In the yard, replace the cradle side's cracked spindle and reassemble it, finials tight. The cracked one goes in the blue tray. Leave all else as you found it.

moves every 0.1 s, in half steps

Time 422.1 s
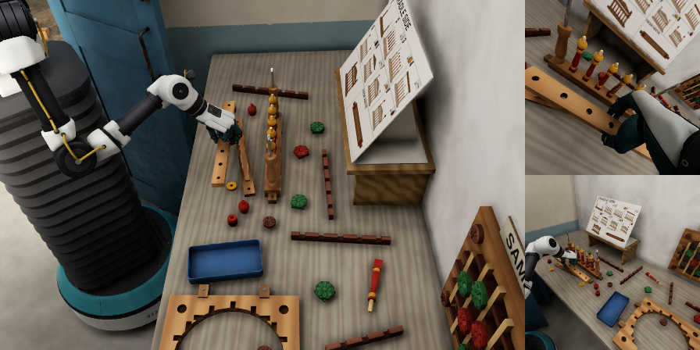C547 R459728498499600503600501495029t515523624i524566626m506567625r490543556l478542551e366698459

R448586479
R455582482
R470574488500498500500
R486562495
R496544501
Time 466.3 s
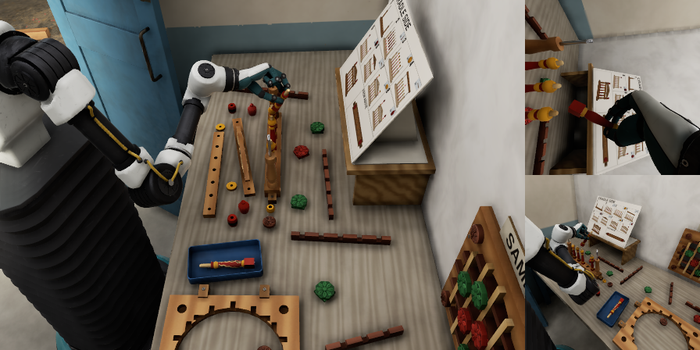C547 R501692503576560474552468579011t515534625i524559626m506561625r490543556l478541551e427693426

R426500497477476480500
R426516497477476480500
R428536493477478480500
R433552492476480483500
R443568489476478483500
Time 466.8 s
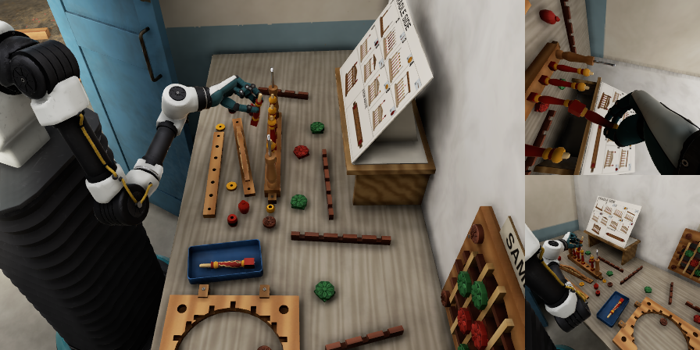C547 R483700502589541480531479593011t515534625i524559626m506561625r490543556l478541551e407699418

R456576489477478480500
R475578487477476480500
R493572488476476483500
R507560489478478484500
R517548492482482486500
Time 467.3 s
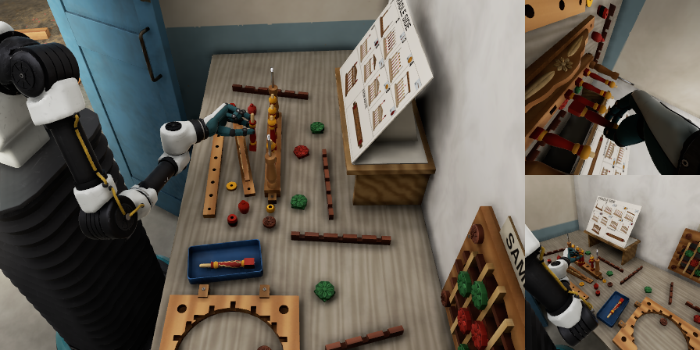C547 R480717499597522492509496599011t515534625i524559626m506561625r490543556l478541551e404695406

R531538494487486490500
R543530497492490493500
R547520499
R543514499
R531508501
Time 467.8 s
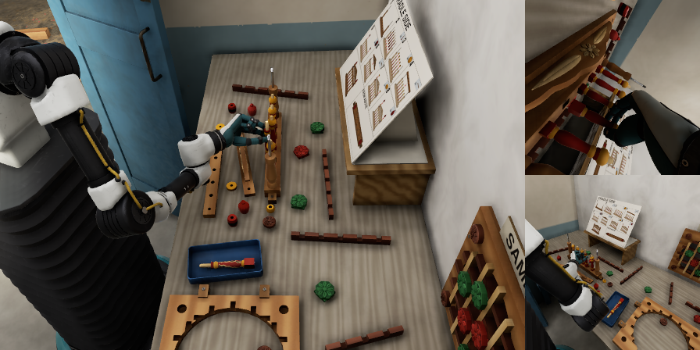C547 R491724498598518497503500600011t515534625i524559626m506561625r490543556l478541551e415691405

R518504501
R508500501
hold
hold
R500496503
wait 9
R500498503
hold
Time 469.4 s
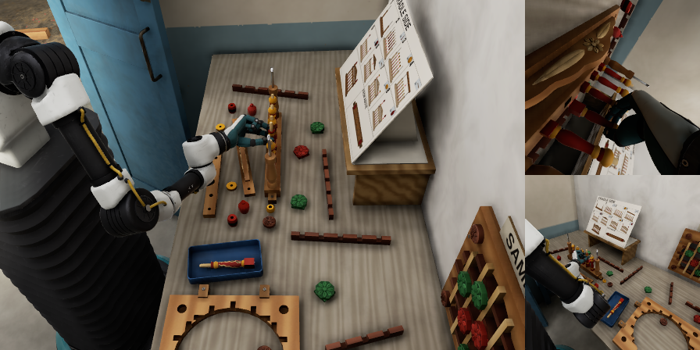C547 R493724498598518497503500600011t515534625i524559626m506561625r490543556l478541551e417691405

R498498504
hold
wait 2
R500500503502502499500
R498502504503504498500t501517494i499491497
R498504504502506496500
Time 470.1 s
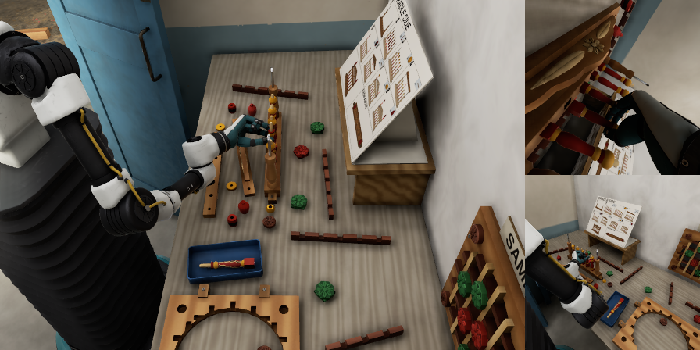C547 R493725498598517495505498600011t515534625i524559626m506561625r490543556l478541551e416692407

R498504504502504496500
hold
R498498504
hold
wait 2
R498500501500502500500
